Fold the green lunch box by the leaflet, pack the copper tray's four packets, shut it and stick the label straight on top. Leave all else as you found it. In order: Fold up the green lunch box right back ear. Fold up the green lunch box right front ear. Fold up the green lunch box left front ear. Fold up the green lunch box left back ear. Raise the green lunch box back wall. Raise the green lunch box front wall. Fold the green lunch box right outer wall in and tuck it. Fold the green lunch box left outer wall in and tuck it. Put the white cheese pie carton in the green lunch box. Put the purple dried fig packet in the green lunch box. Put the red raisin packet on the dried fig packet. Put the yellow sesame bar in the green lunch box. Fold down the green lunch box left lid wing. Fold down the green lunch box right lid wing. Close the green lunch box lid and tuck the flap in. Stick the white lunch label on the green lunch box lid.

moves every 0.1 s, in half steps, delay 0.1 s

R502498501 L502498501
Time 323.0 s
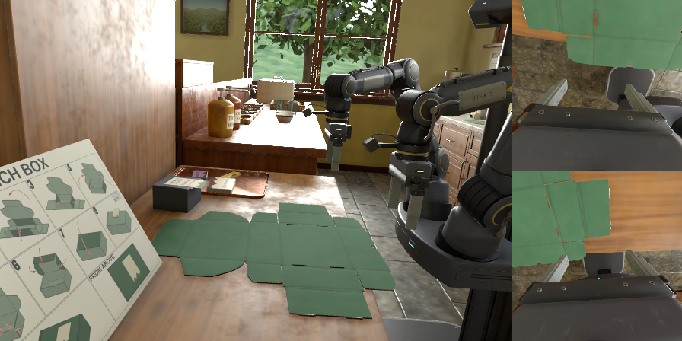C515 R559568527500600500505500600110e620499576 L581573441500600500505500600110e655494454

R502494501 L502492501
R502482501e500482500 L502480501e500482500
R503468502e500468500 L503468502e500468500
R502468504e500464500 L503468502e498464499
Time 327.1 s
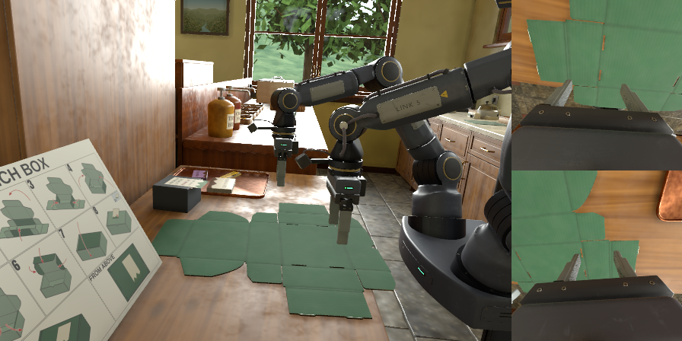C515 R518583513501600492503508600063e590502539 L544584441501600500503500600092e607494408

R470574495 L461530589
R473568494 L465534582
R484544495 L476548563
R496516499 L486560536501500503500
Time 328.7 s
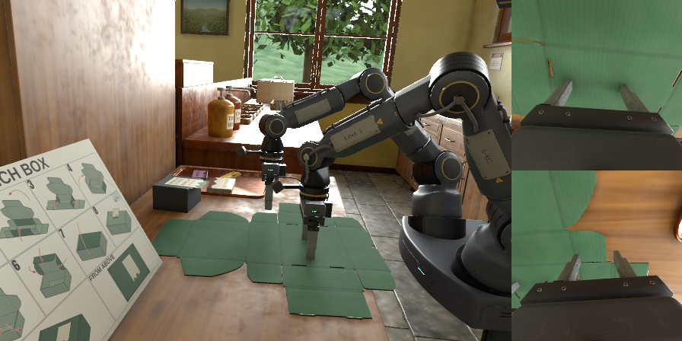C515 R513597512500600492503508600063e582508537 L536604460500600500503500600092e588502419

hold
hold
R501518496 L503514499
R499536490499500502500 L503518499
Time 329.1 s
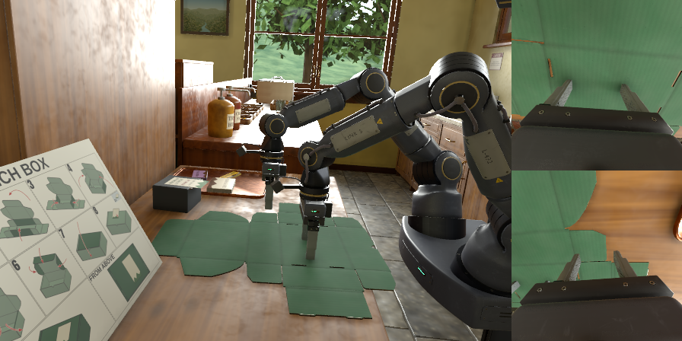C515 R513598511500600492503508600063e582509537 L536604460499600500503500600092e588502419

R499540490
R501526496
R501514496
R501502491
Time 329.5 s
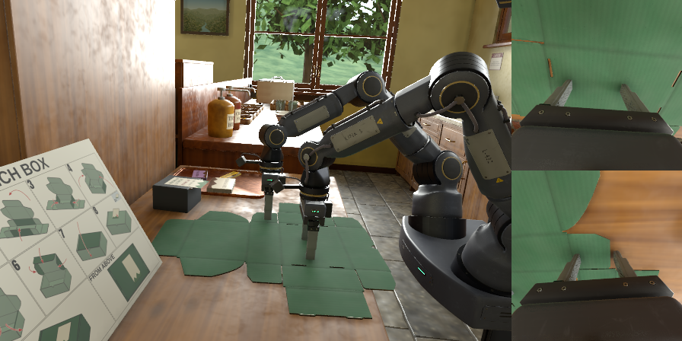C515 R513604510499600492503508600063e580511536 L536604460499600500503500600092e588502420

R500502486
R501502484
R500502488
R500500493
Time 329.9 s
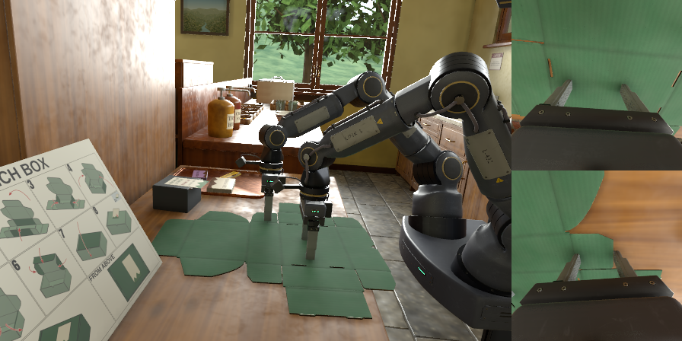C515 R513604509499600493503507600063e580511534 L536604460499600500503500600092e588502419

R500490493
R501476491
R500464488
R501460484
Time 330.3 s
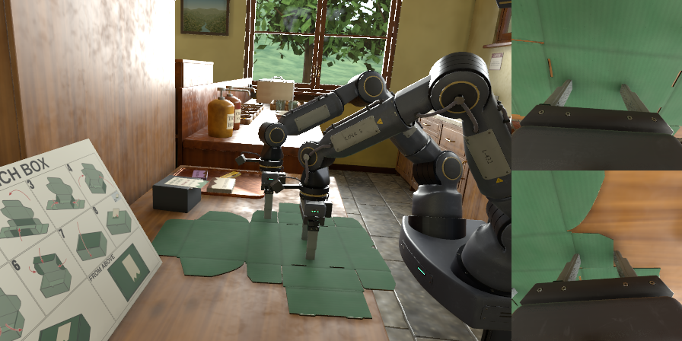C515 R512600508500600493503507600063e581510534 L536604460500600500503500600092e588502419

R501458479493498500500
R500458474488498500500
R500458467486500500500
R500456460482500502500
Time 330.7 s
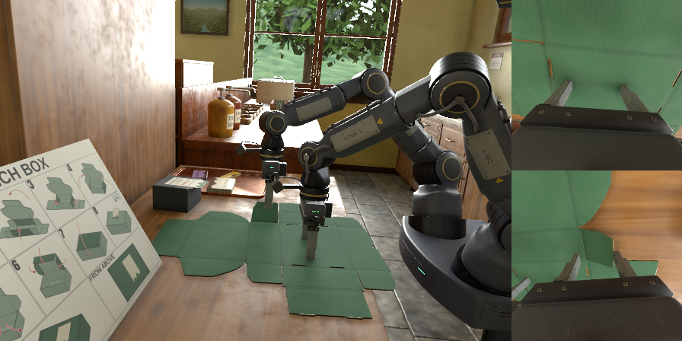C515 R512592505500599488503512599063e583508535 L536604460499600500503500600092e588502419

R499460450476500501500
R500468445471498500500
R499476435467498503500
R499488432465500503500
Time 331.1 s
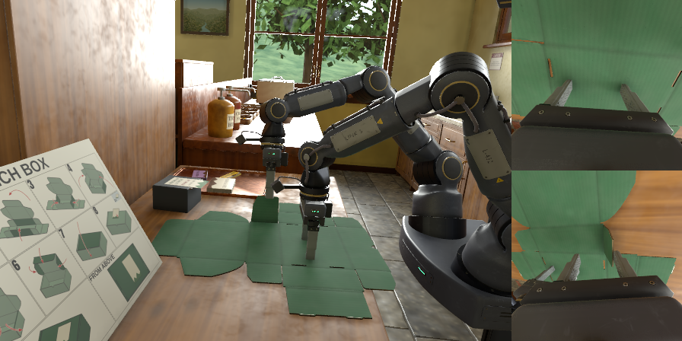C515 R512584494499595470503530595063e584507538 L536604460499600500503500600092e587502419

R499502432461500501500
R500516438462500499500
R499530447467500500500
R498532451470500502500
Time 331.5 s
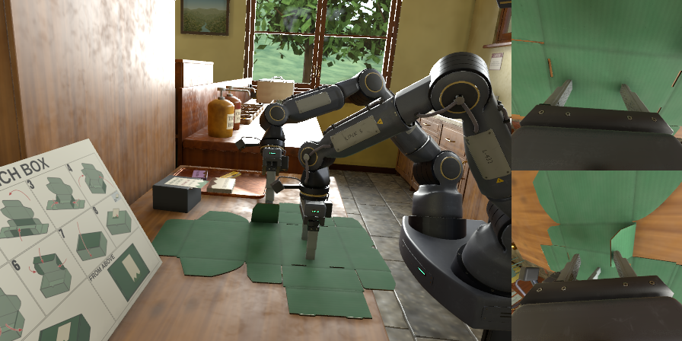C515 R512587480499584445503555584063e580511542 L536604460500600500503500600092e588503419

R500532464482500502500
R502534475490500501500
R502532482497500501500
R502522497503500499500
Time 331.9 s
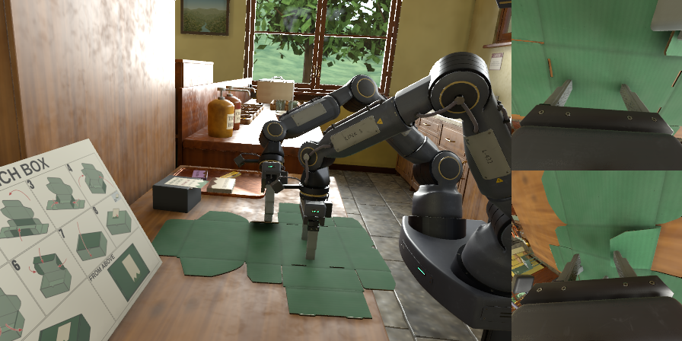C515 R511593475498580440502560580063e577515543 L536604460500600500503500600092e588502419

R503490533513500499500
R504452567522500500500
R504426582528500501500
R509424578529500500500
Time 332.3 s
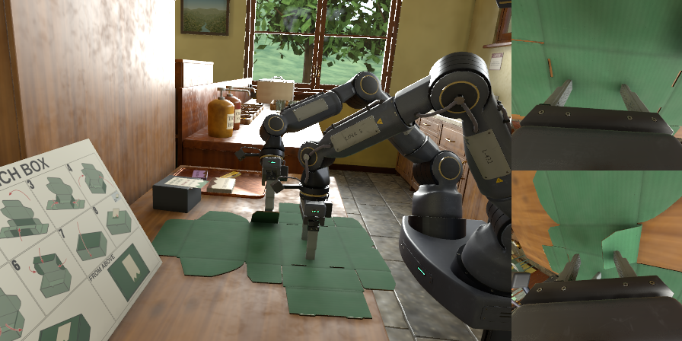C515 R512586486498587451502549587063e582510543 L536604460499600500503500600092e588502419

R535442571530500498500
R566464564530500498500
R590484556527500499500
R601498549524500499500
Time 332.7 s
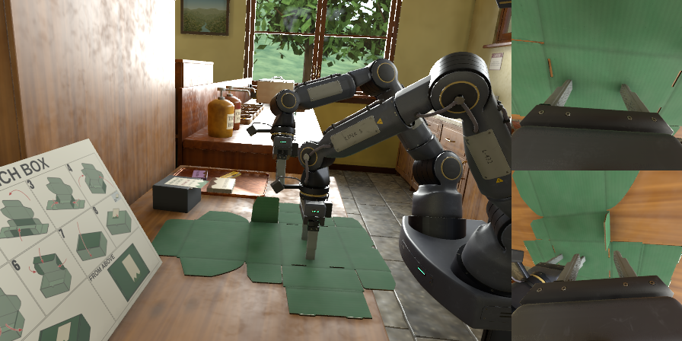C515 R524577500499595470503530595063e595499544 L536604460499600500503500600092e588502420

R603512543523500498500
R600522534518498498500
R593532525516498498500
R592540517513500499500
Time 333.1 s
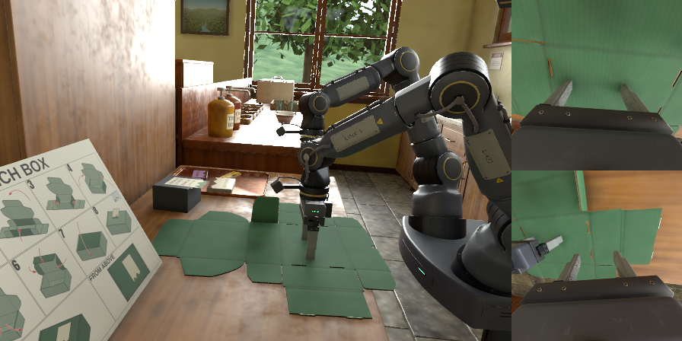C515 R547583508499599484502516599063e609492548 L536604460499600500503500600092e587503419

R589548513510500499500
R589552510508500498500
R586552511508500498500
R578548508507500500500
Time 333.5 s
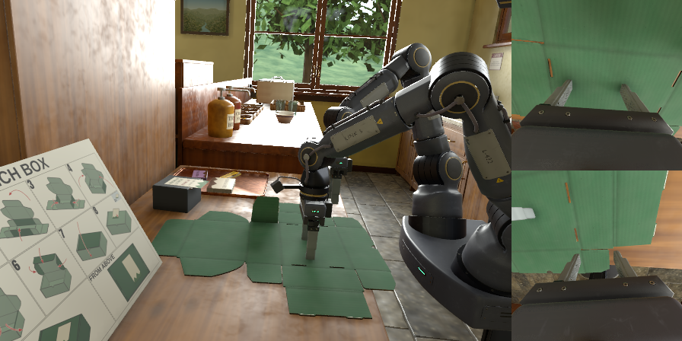C515 R563592510500599490503510599063e617489549 L536604460499600500503500600092e587503419

R552530505504500501500
hold
hold
hold
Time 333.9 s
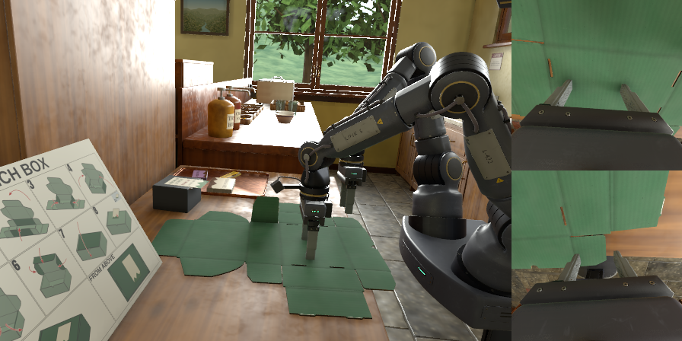C515 R569596510499600492503508600063e620488550 L536604460499600500503500600092e587503419

hold
hold
R500500500
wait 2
R500520493
R500538488
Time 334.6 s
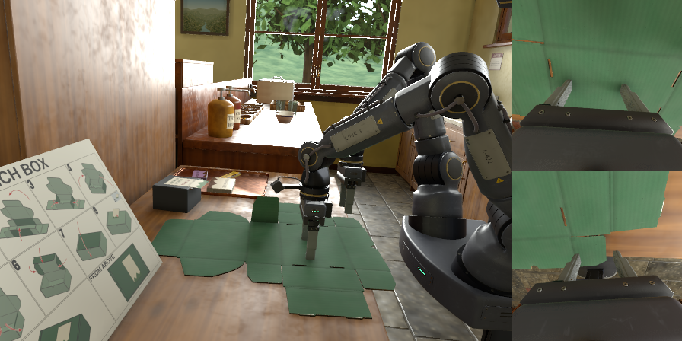C515 R569598510499600491503509600063e618489549 L536604460499600500503500600092e587503419

R499538490
R501526496
R502514494
R501506491
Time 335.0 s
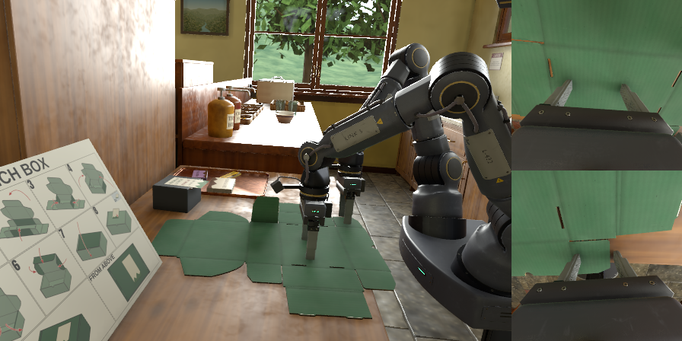C515 R569604509499600492503508600063e613490546 L536604460499600500503500600092e587502420

R500504486
R500502481
hold
hold
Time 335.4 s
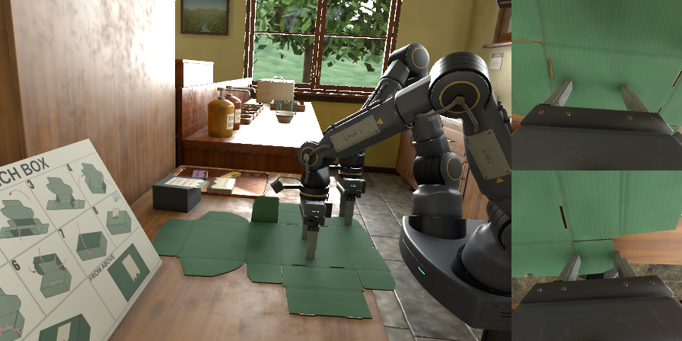C515 R569604507500600493503507600064e612490545 L536604460499600500503500600092e587503419

R500490493
R501478491
R500466488
R501462484
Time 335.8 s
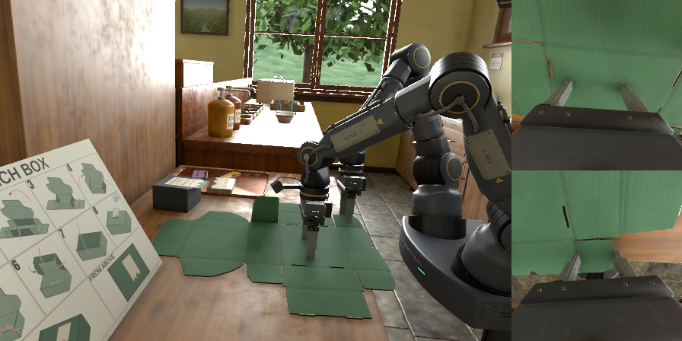C515 R569600507500600493503507600064e615489546 L536604460499600500503500600092e588503419

R500460478493500500500
R500458474490500501500
R500458467484498502500
R500460460480498501500
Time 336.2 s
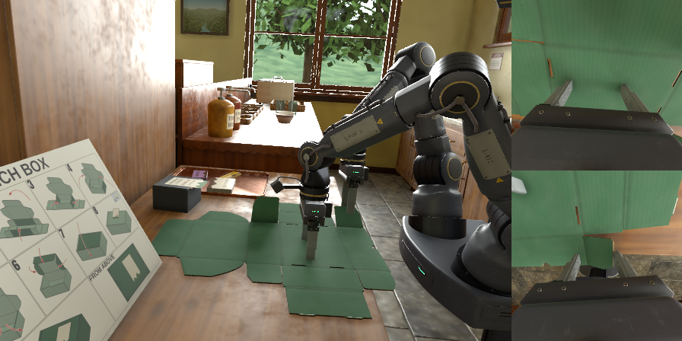C515 R569592503499599488503512599064e620488549 L536604460499600500503500600092e587503419

R498464451476500501500
R498468444471500500500
R498478437466500501500
R499488432463500502500
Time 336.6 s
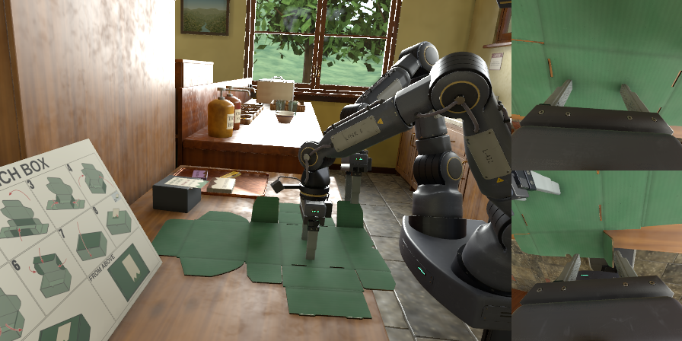C515 R568583491499594467503533594062e622488551 L536604460499600500503500600092e587503419

R500502431461500501500
R499516435461498501500
R499530442464500500500
R498532451471500500500
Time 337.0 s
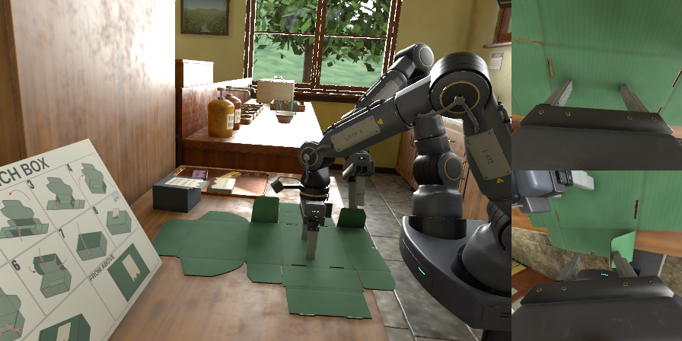C515 R568587478499584445502555584063e617490552 L536604460499600500503500600092e588503419

R500534464480500501500
R499536476
R501534484
R502522497503500499500
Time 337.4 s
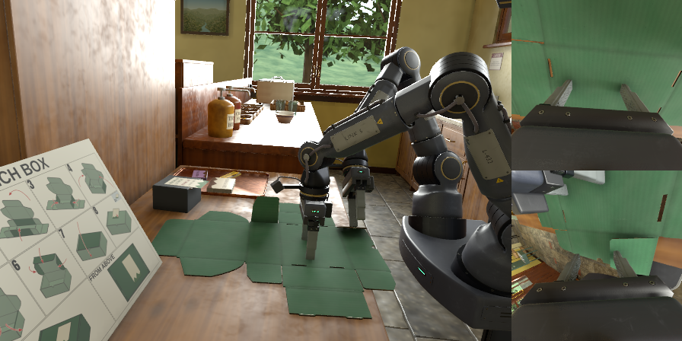C515 R568594474498580440502560580063e607493551 L536604460499600500503500600092e588503419

R503486533513500499500
R503450569522500500500 L503512499
R501426582529500500500 L502482501
R497424574532500499529 L506450499500500500470
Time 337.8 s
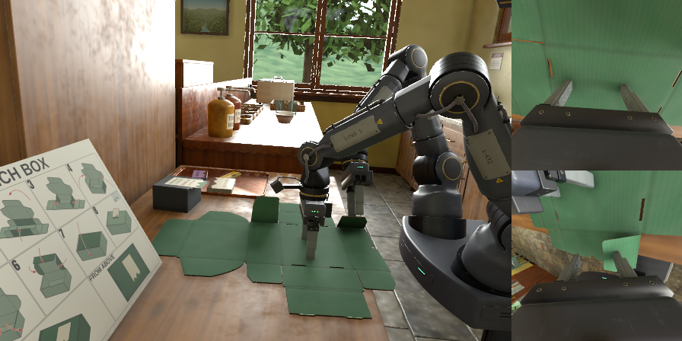C515 R568586485499587451502549587063e619489553 L536603460500600500503500600092e588502419

R472446536534500499500 L516430482502500501500
R442472501536500500500 L532436459503500499500
R424496470534500499500 L543460435506500499500
R420508458532500499500 L553478422
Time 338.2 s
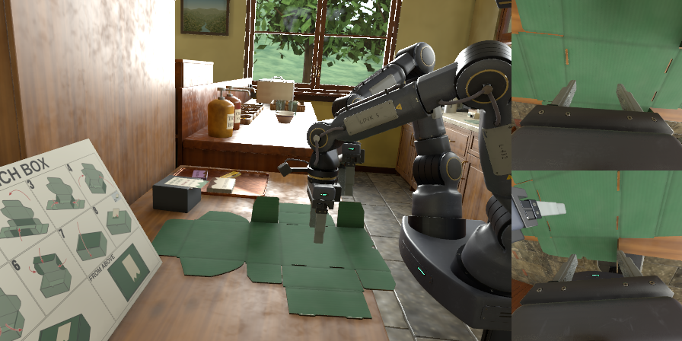C515 R557579487500597474502526597090e615489545 L541591452500600502503498600062e599496413

R418514454529500500500 L558486414504500501500
R421518456528500501500 L557488416506500499500
R427534457525500502500 L560488415506500499500
R443552467519500500500 L559492421
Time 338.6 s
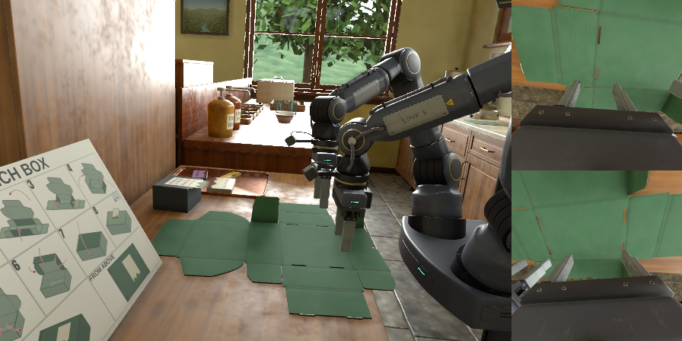C515 R541583478500600494502506600092e598496526 L553588434500600506503494600062e616492404

R464572482512500500500 L557506434503500499500
R487580494 L553524456
R499576502 L547538476
R503562502 L537542491
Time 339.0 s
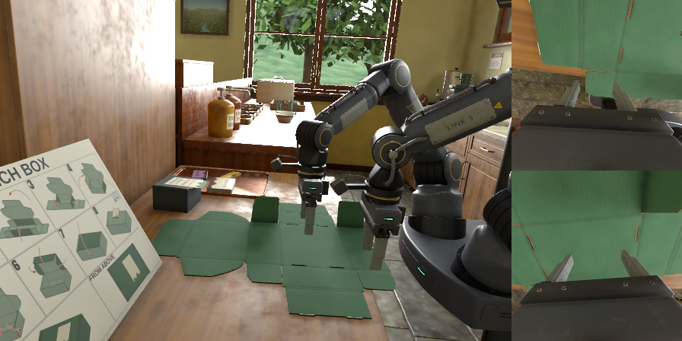C515 R536599475500600500502500600092e590503518 L564592424500600508503492600062e627490402

R503546502 L523530498
R502532501
R501520503
L499500502
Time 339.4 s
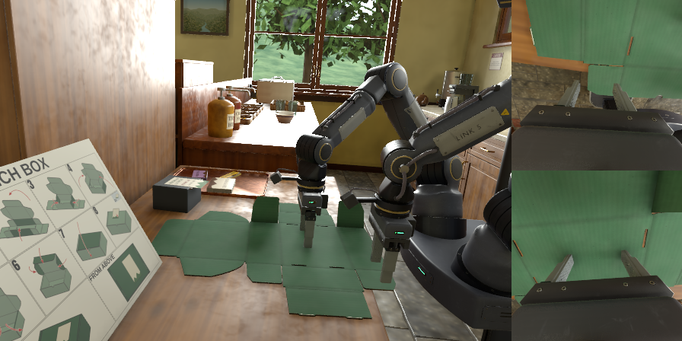C515 R536604475500600500502500600092e588505517 L567596423500600508503492600062e626490402

hold
hold
L500518507
L501538513
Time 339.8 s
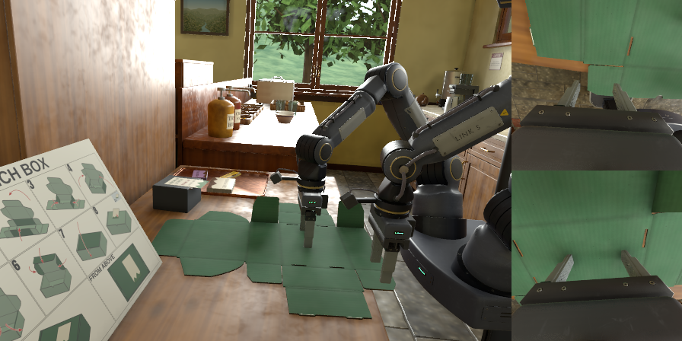C515 R536604475500600500502500600092e588505517 L567598424500600508503492600062e625490402

L502540511
L501526506
L501512506
L501504510
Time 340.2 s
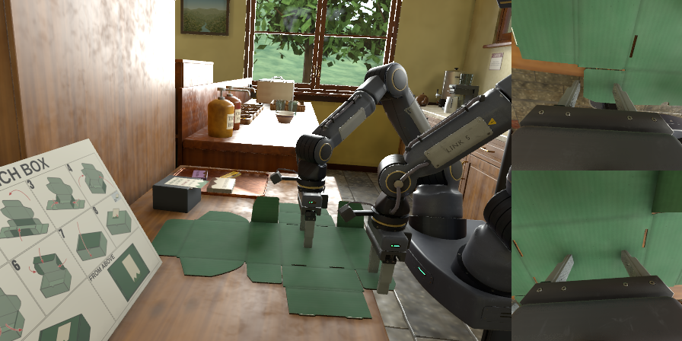C515 R536604475500600500502500600092e588505517 L567604425500600508502492600062e620491402

L501500513
L500498512
L500498507
L500496507
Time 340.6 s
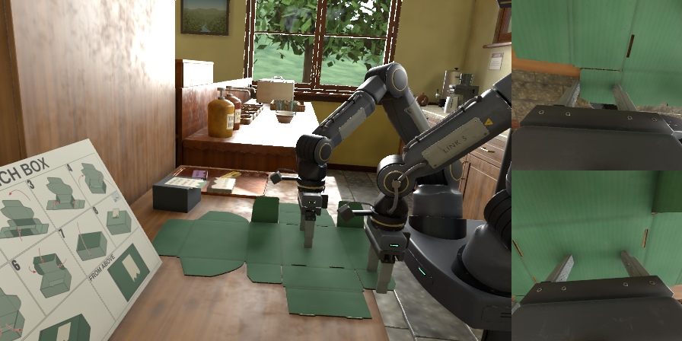C515 R536604475500600500502500600092e588505517 L567604427500600507502493600063e620491402

L500486507
L499474509
L500466512
L500464514504502501500
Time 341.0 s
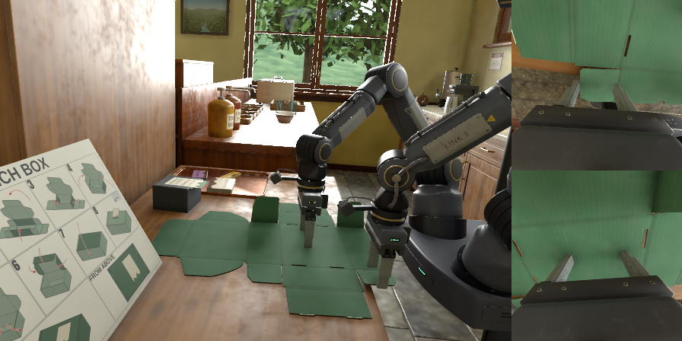C515 R536604475500600500502500600092e588505517 L567600427500600507502493600063e623491402

L501462520507502500500
L501460524510500499500
L501460532514500500500
L501460539519500500500
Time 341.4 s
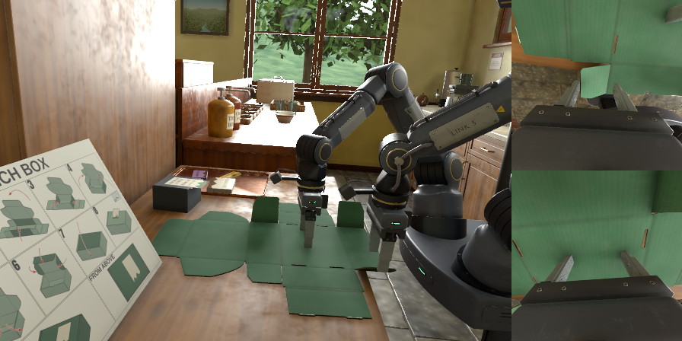C515 R536604475500600500502500600092e588505517 L567591432500599514503486599062e628490402

L500462548523500501500
L501466553527500499500
L502474556532500499500
L503482562534500499500
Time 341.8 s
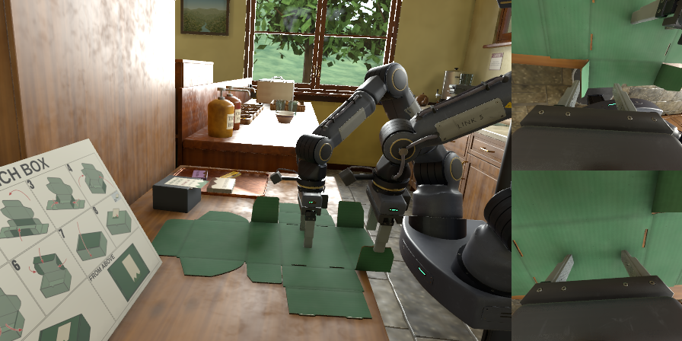C515 R536604475500600500502500600092e588505517 L567585441501595531503469595062e631489402

L502494563534500499500
L503506562536500500500
L501520553532500499500
L501530546526500500500
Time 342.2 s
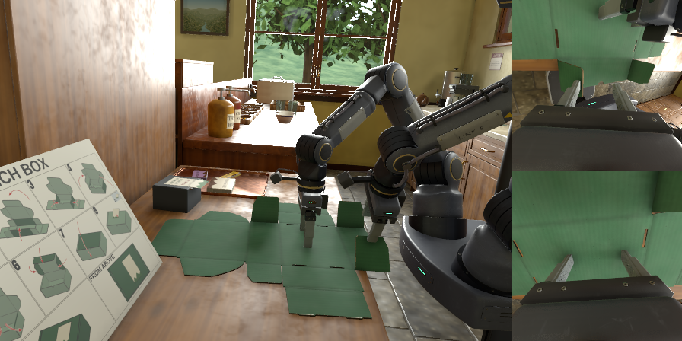C515 R536604475500600500502500600092e588505517 L568586454501585553502447585062e627490402

L500536536517500499500
L501536524508500498500
L501534517503500499500
L501524506497500501500
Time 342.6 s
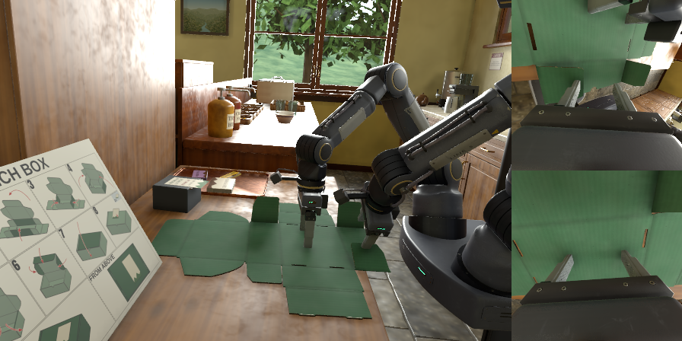C515 R536604475500600500502500600092e588505517 L568593460502580560502440580062e618492401

L499488468487500501500
L498452434478500500500
L497428420473500501500
L493426424468500501500
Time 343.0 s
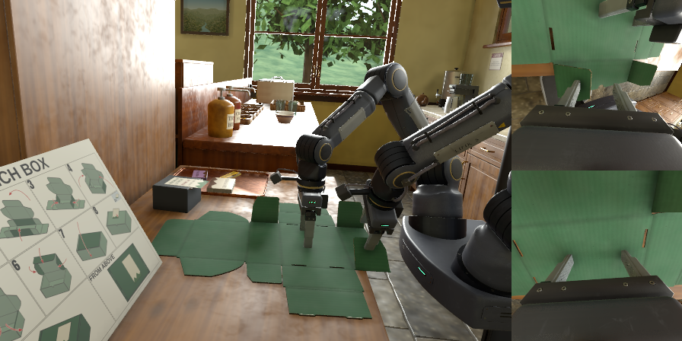C515 R536604475500600500502500600092e588505517 L568586449501587549503451587062e628490402

L465442429469500499500
L433462437471500500500
L411486447474500500500
L399500453476500501500
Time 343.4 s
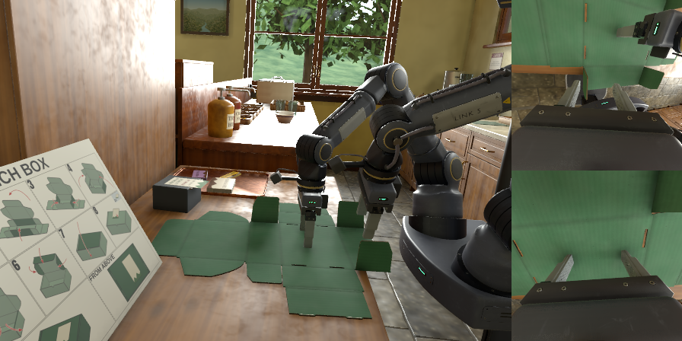C515 R536604475500600500502500600092e588505517 L556577435501595530503470595062e625490402

L399512461478500500500e408526498
L400520466481500500500
L405532474484500502500
L408542483487500501500
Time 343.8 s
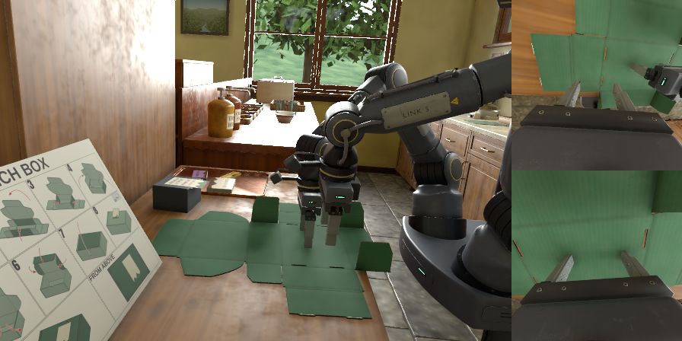C515 R536604475500600500502500600092e588505517 L535581428501599517503483599062e606496403

L414548489489500502500
L414552492492500502500
L417554491492500502500
L424552491492500502500
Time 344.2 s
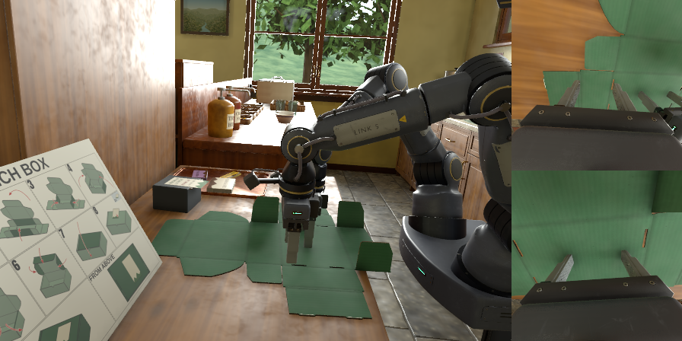C515 R536604475500600500502500600092e588505517 L517592425501599510503490599062e588506406

L452532497
L481512500
hold
hold
